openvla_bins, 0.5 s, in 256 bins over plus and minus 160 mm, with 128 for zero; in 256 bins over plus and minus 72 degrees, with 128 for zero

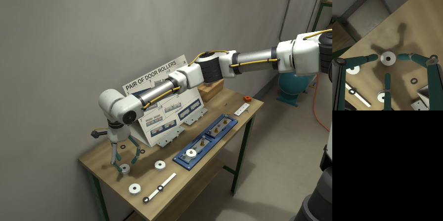R -167 209 990, 2 80 60, 30 -57 76, 54, tips 0 -33 200, 29 17 200, -29 17 200. Base. Camera 801, -1 -80 -60

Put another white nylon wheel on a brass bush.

128 128 128 128 128 128 78 128 128 128 128 128 128 128 128 128 128 128 128
